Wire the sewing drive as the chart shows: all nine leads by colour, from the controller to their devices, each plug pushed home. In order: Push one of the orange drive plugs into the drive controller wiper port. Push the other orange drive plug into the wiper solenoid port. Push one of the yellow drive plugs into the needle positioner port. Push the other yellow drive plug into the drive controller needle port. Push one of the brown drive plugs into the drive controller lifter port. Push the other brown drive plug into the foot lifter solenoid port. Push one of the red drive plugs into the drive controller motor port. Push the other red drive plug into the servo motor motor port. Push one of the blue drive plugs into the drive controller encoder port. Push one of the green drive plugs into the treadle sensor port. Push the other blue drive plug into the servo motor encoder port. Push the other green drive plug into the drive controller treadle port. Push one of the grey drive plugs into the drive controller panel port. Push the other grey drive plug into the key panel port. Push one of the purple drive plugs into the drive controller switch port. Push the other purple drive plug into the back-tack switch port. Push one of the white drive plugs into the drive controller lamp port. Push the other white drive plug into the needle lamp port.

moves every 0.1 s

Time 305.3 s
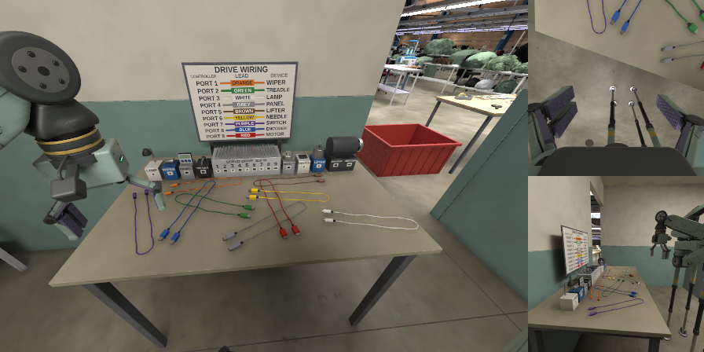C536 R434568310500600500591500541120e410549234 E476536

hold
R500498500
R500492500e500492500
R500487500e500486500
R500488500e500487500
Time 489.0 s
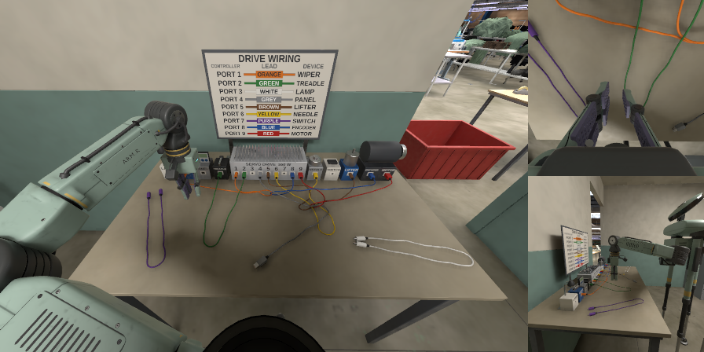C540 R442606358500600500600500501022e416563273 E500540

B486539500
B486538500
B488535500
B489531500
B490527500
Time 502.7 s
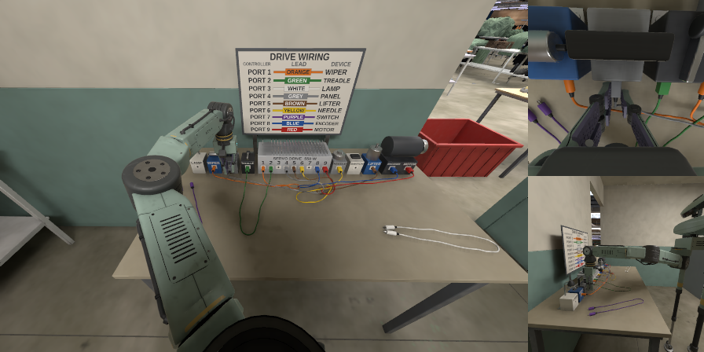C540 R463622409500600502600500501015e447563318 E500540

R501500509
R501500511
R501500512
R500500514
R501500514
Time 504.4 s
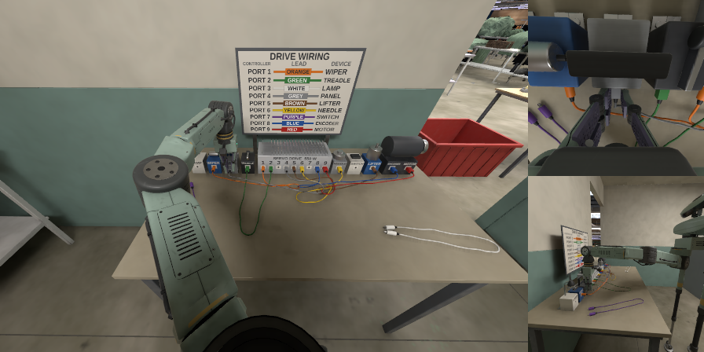C540 R463622410500600501600500501015e450564320 E500540

R500500499499501500507
hold
hold
R500498500
R500493500
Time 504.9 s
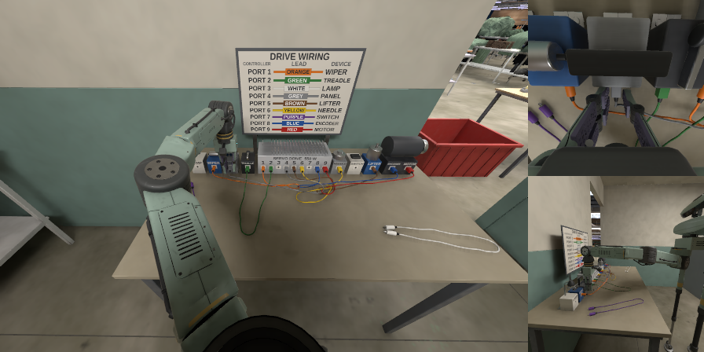C540 R463622410500600500600500501022e450564320 E500540

R500486499
R500482497
R499480492
R500482489
R500489492e495490494
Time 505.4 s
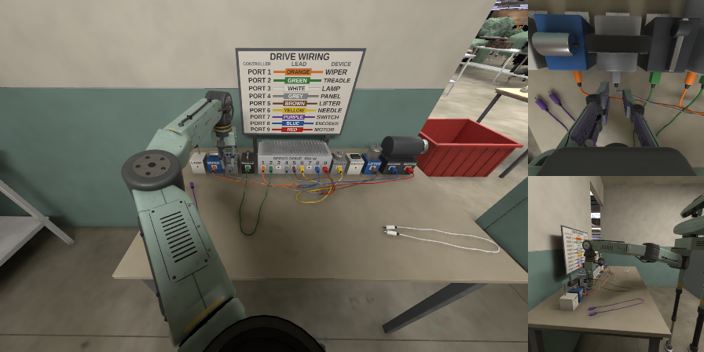C540 R463613407500600500600500501022e448560318 E500540

hold
R500500500
hold
R500500499500499500534
R496499494
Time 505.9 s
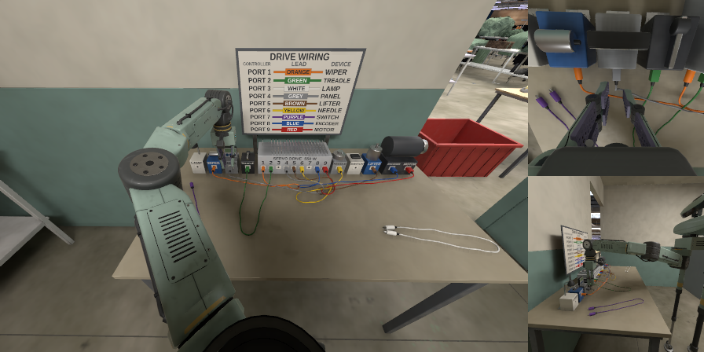C540 R463612406500600500600500501025e448559317 E500540

R490498489499497500500
R480497482498493500500
R473497480498489500500
R464498483499483500500e483495483
R458500488499478500500e487497487
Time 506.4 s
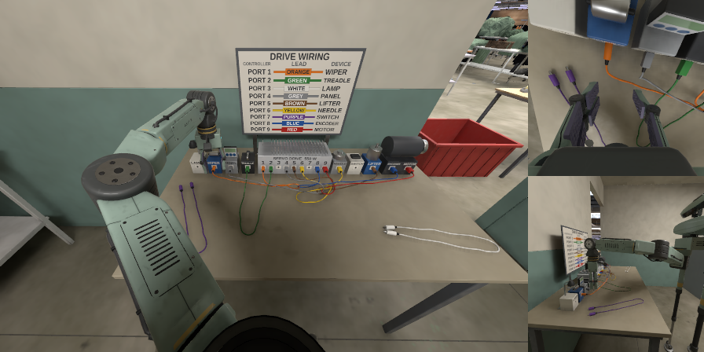C540 R449611397500600498597501522056e439557310 E500540

R455503492499477500500e490502491
R455507494500479500500e491505493
R461512493500485501500e491507493
R468514493500490501500e491507493
R479513494
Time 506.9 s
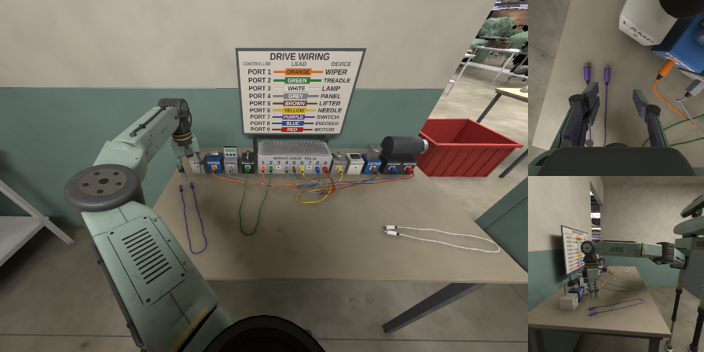C540 R428616394500600498587501550056e434559305 E500540

R485511495500498500500
R492508497
R496504499
R499501500
hold
hold
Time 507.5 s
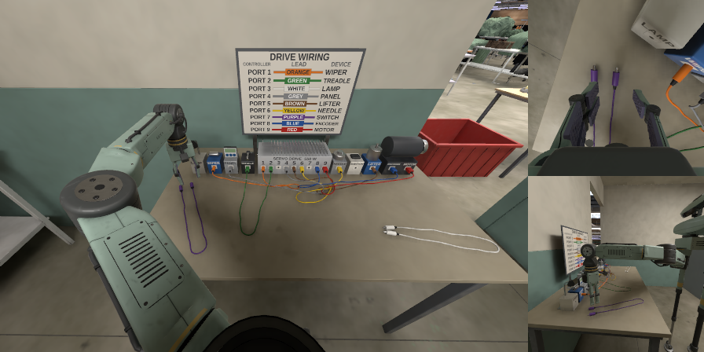C540 R425619393501600498587501550056e433561304 E500540

R499505499501503501472
R499510499502506501500
R498517498503507501500
R499522499503507501500
R499520499501504500500
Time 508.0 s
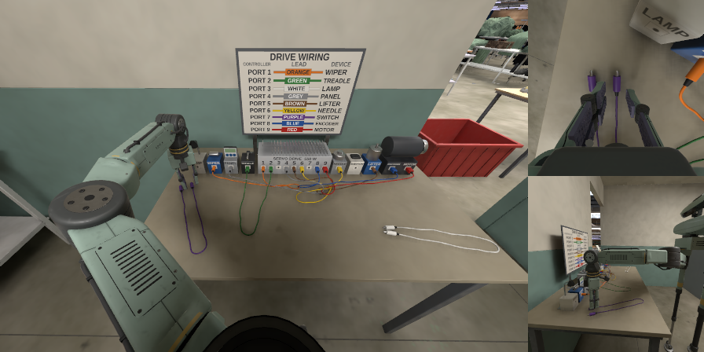C540 R425627392499600502591500541029e429564301 E500540

R500515500500502500500e499504499
R500510500
R500505500
hold
hold
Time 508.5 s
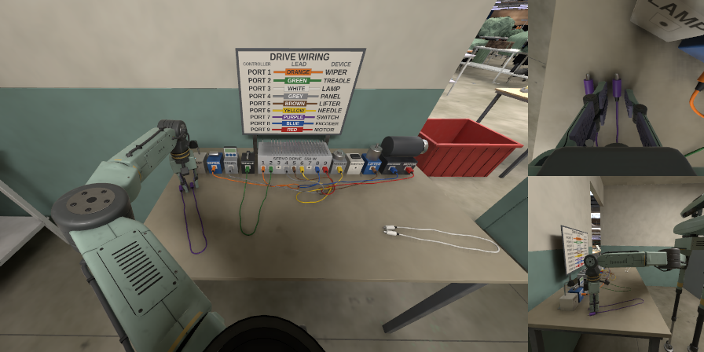C540 R425631392499600501592500540028e429566301 E500540

R500500500
hold
hold
R500500500500500500472
hold
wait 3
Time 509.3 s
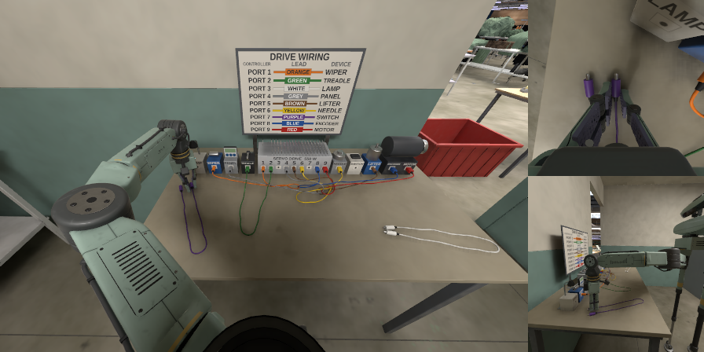C540 R425631392499600501592500540014e429566301 E500540

hold
hold
hold
hold
hold
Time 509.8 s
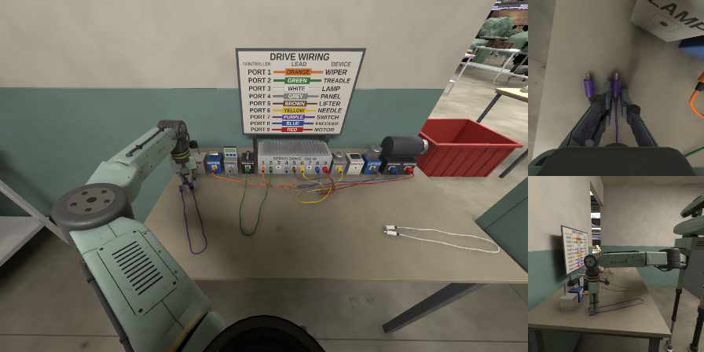C540 R425631392499600501592501540013e429566301 E500540

hold
hold
R501491500
R504481500499500499500
R513470500498500499500
R525465500498501499500
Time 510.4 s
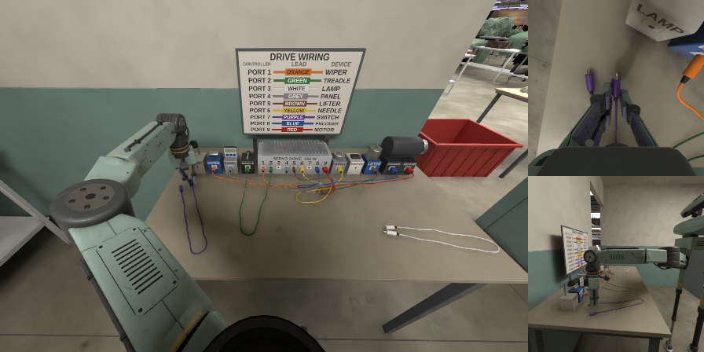C540 R427624392500600500592500540013e430563301 E500540

R540465501499503500500e509479502
R550471501500504500500e510479504
R557482501500505500500e511484506
R561492501500505499500e511491509
R561498501500506499500e512495511
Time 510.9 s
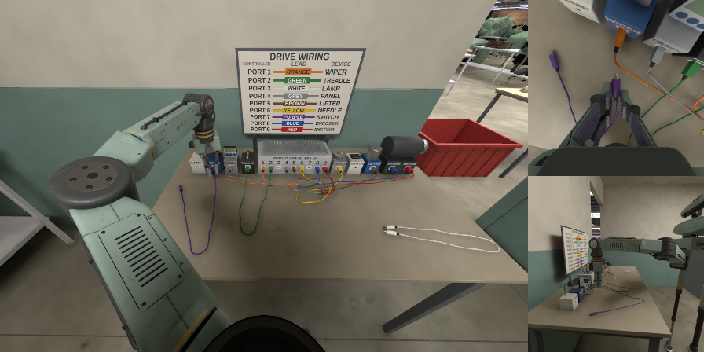C540 R454611392499600500594501533013e435554304 E500540

R561500501500507499500e514496514
R562501500500507500500e517498517
R561501501500506500500e519498517
R562501501500506499500e522499519
R562501501500506499500e524499519
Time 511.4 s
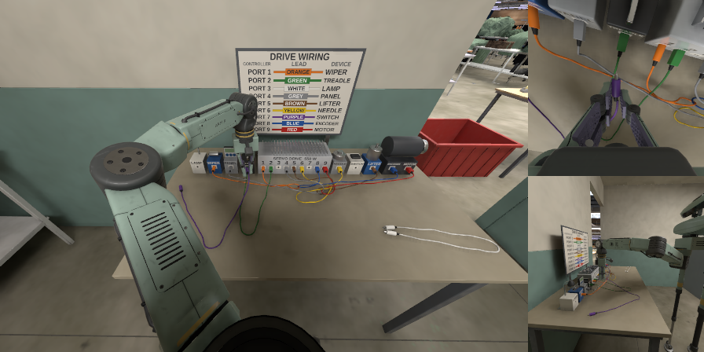C540 R487611393500600500598500522013e445552313 E500540

R560501500501506500500e526500520
R561501501501507500500e529500520
R561501501500507500500e532501520
R563501501500507499500e536502521
R562501501501506499500e537502519
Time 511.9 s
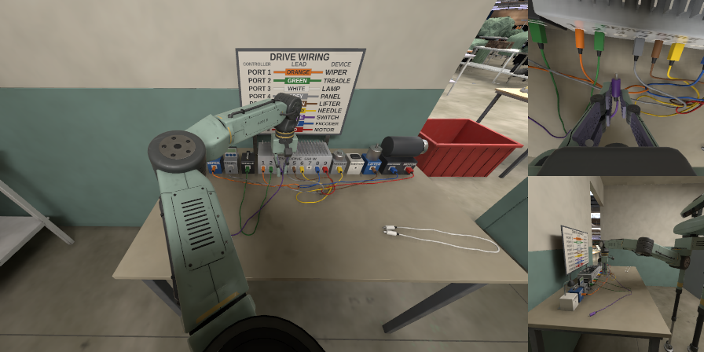C540 R520612393500600500600500509013e462553324 E500540

R560501501501506500500e540503517
R560504503501506500500e544506517
R555509507500506500500e544510515
R537517515500504499500e537514513
R518523521
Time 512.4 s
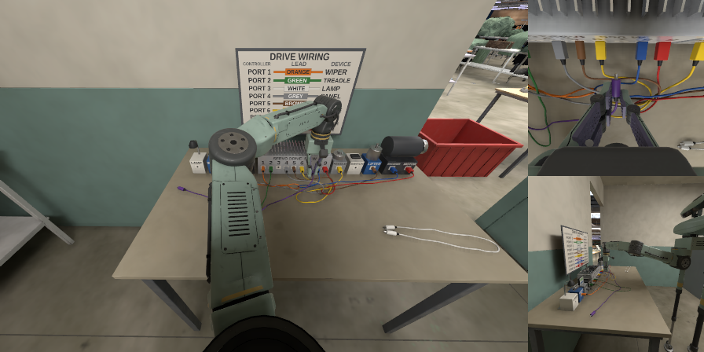C540 R549616396499600500600501499013e485557333 E500540

R504521520
R500514515501500500500
R499507509
R499502505
R499501502
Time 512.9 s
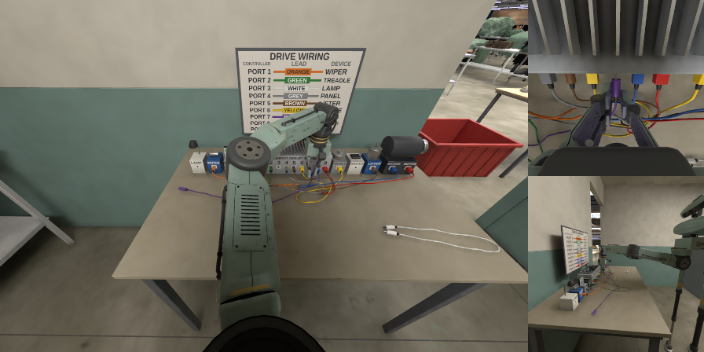C540 R550622403500600501600500499013e491562335 E500540

hold
R500500500
hold
hold
R500500501
R500500502
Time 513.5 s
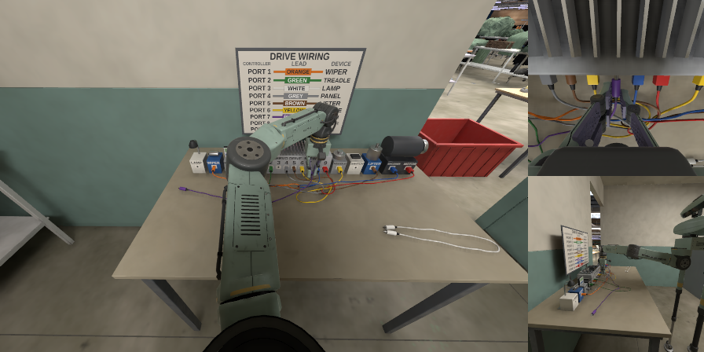C540 R550622404500600501600500499013e491562335 E500540

R499501504
R499501505501499500500
R500500506
R501500506
R500500506
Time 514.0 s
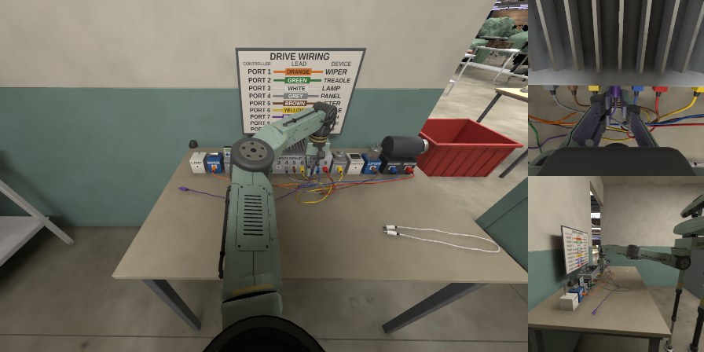C540 R550622406500600502600500500013e493563335 E500540

R500500506
R500500506
R500500507
R500500509
R500501510
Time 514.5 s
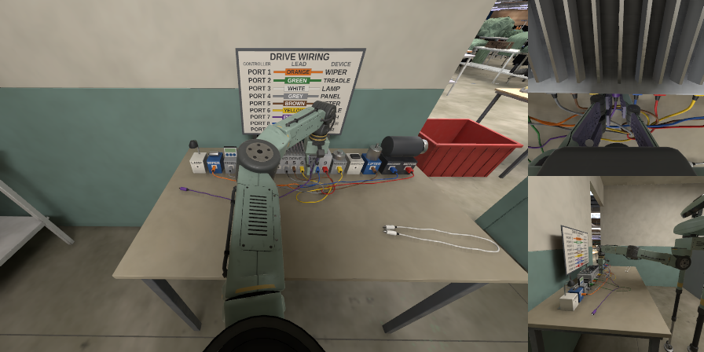C540 R550622408500600500600500500013e496564336 E500540

R500501511
R500501511
R500501512
R500501515
R500502501500500500500
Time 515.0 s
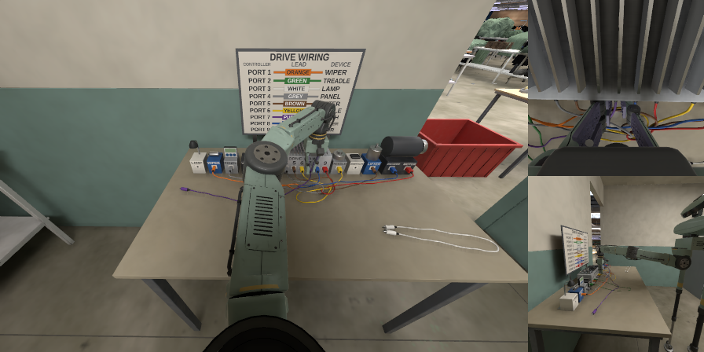C539 R550622410499600498600501500013e500566337 E500540

hold
hold
hold
hold
hold
R500501499500500500510
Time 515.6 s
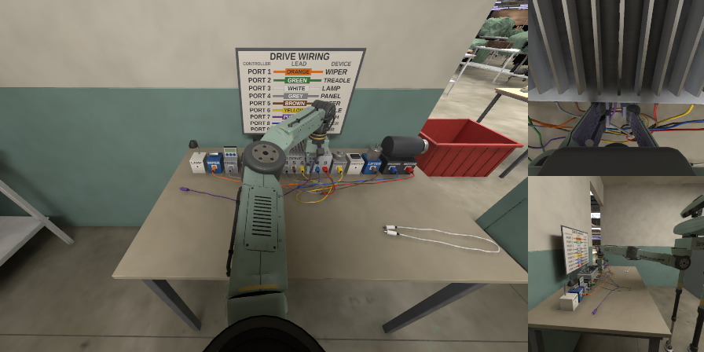C540 R550622410499600499600501500013e499565336 E500540

R500501499499500500507
R500501500
R500500501500500500500
R500500500
hold
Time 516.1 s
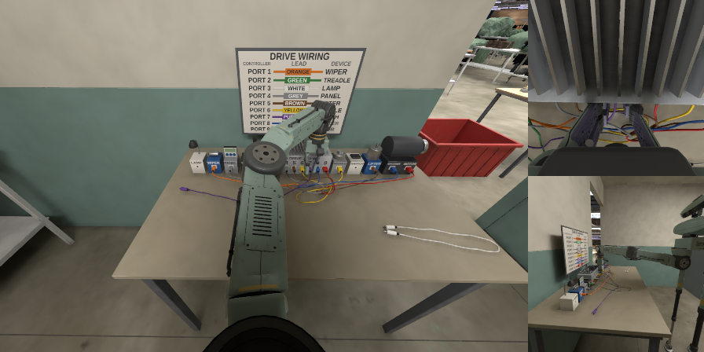C540 R550623410499600499600501501020e499566336 E500540

hold
R500498500
R500494500
R501488499
R501482497
